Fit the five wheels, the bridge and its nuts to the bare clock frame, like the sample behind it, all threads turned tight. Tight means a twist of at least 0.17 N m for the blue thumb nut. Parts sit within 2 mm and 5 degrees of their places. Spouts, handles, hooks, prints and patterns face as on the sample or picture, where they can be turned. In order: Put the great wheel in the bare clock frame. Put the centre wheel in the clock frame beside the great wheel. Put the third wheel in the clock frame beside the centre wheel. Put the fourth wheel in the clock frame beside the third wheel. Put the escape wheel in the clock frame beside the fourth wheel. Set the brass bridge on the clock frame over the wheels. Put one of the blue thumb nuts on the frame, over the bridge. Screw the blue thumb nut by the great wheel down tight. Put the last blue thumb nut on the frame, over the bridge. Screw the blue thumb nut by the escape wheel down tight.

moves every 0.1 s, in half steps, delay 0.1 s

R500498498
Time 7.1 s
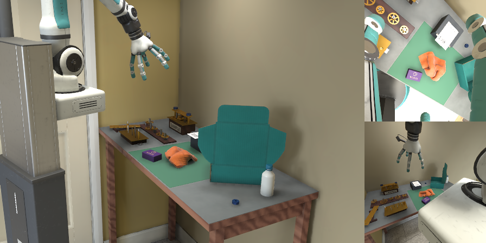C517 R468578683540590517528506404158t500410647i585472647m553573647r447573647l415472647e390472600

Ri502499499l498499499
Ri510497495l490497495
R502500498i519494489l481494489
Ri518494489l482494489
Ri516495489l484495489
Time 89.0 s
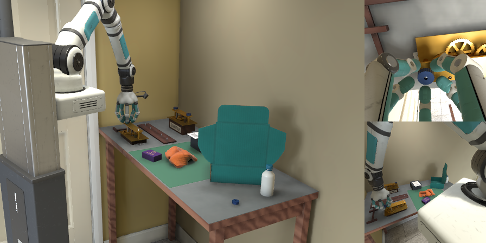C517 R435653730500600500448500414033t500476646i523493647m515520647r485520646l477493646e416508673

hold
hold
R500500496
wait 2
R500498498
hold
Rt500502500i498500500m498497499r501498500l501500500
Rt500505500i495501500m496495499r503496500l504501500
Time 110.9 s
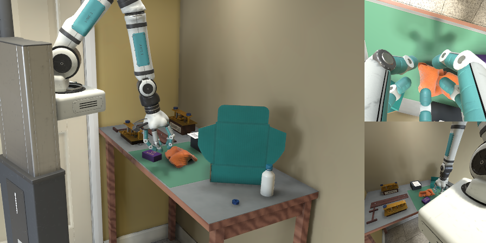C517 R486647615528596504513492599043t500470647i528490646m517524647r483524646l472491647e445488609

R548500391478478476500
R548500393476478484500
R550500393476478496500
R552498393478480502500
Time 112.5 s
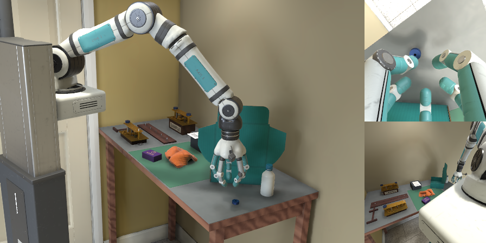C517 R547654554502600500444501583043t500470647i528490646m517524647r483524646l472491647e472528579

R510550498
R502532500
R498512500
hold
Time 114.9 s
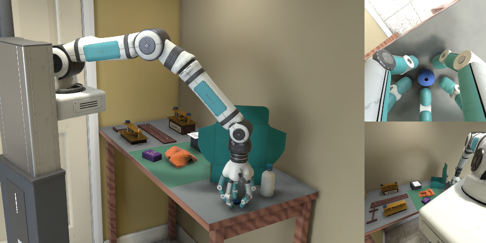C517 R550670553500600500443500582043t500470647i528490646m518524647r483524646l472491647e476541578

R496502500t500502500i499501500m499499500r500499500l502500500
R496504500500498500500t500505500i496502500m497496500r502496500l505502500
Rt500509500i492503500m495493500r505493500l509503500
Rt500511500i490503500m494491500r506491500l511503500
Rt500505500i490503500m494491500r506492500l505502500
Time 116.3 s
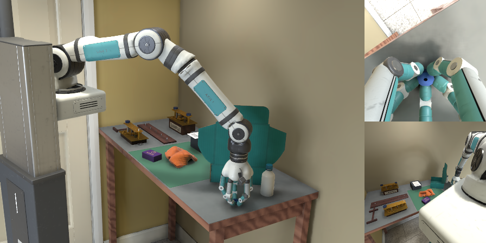C517 R550668553500600500442500582020t500482646i517494645m511515646r490515646l484495646e476539578

R498470500
R498476500
R498486500
hold
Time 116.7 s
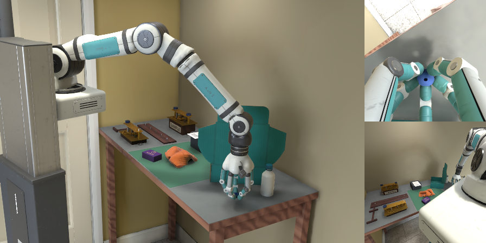C517 R550663553500600500443500582020t500482646i517494645m511515646r490515646l484495645e475536578

hold
R496478500t500507496m495492495r504492495l507503496
R492456502500498498500
R476440510496492492500
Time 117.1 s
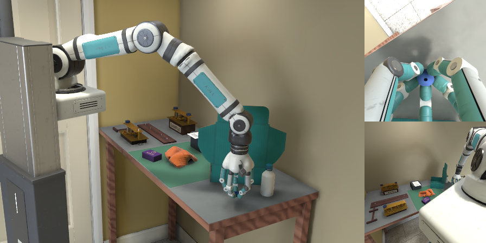C517 R550660553500600500443500582020t500482646i517494645m511515646r490514645l484495645e473532579

R454438519494488484500
R435452527492484478500i493503496r504493496
R423474529490480476500
R417488532488478476500
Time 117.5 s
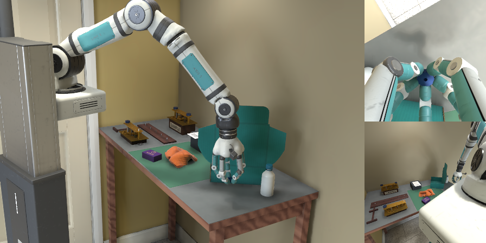C517 R540649557514599496436512575020t500482646i517494645m511515646r490514645l484495646e463511582

R407494538484476476500
R397498542484474476500
R391500544486472482500
R391500544488472490500
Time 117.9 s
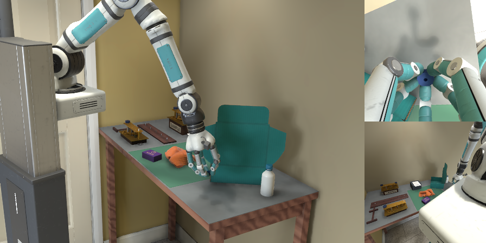C517 R520648565533594489427532560020t500482646i517495645m511515646r490514645l484495645e453498587

R393500546490472500500
R399500552492472506500
R409500564494470510500
R420498579498468512500
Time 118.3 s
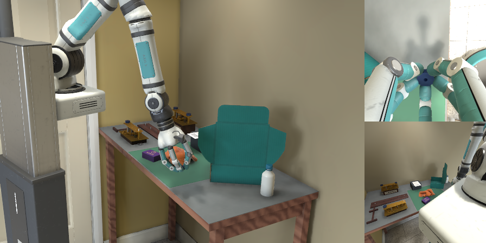C517 R498648576535593490416536540020t500483646i517495645m511515646r490514645l484495645e447492591

R438498593502468516500
R452500601504468520500
R462500605504470520500
R466500609502470520500
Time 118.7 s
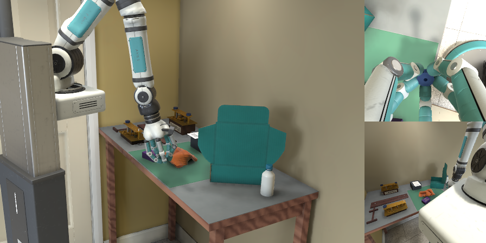C517 R485648597525597498405525518020t500483646i517495645m511515646r490514645l484495645e445488602

R466498611502470518500
R466500611500470514500
R464502613500470508500t500508496i494502497m496491495r503493496l507502496
R464502613502470504500
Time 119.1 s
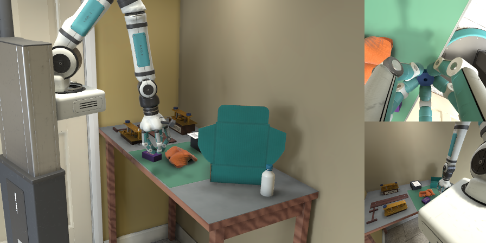C517 R477648620514599502401514496020t500483646i517495645m511515646r490514645l484495645e442487616

R462502613502470502500
R462502611504470498500
R464500603506472494500
R466500595508476492500
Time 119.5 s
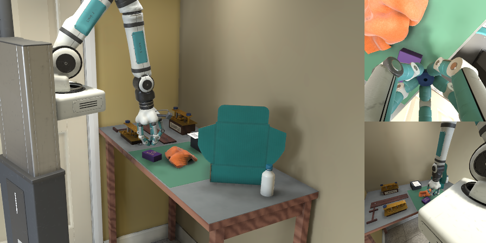C517 R470648643513599507405515474020t500483646i517495645m511515646r489514645l484495645e438487629

R466500597506476496500
R466502605502472502500
R466502607498470506500
R466502603494472508500
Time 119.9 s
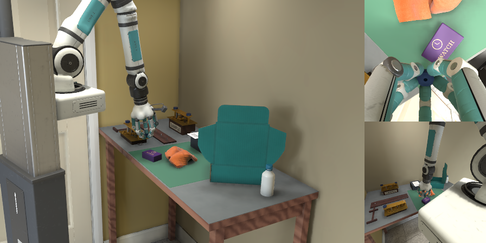C517 R463648665513599511412517456020t500483646i517495645m511515646r489514645l484494645e432489640

R464500601492474510500
R466498603490472512500
R468496599490472510500
R474498584490476508500
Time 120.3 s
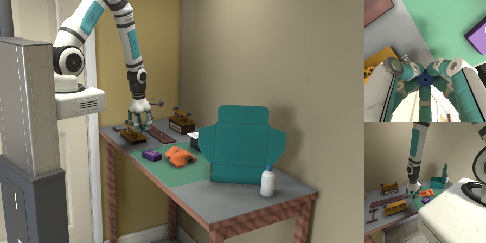C517 R455648687504600505422507437020t500483646i517495645m511515646r489514645l484494645e427493652

R481502562492482508500
R487508538496490506500
R494510518500496502500
hold
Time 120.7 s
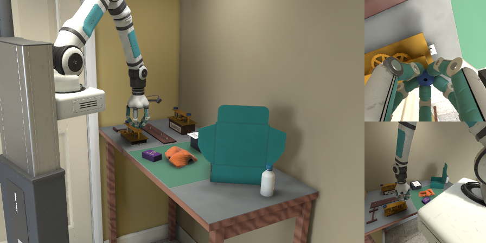C517 R451650699500600500430499429020t500483646i517495645m511515646r489514645l484494645e426498658

hold
hold
Ri494501498m495492495r504494497l507503497
hold
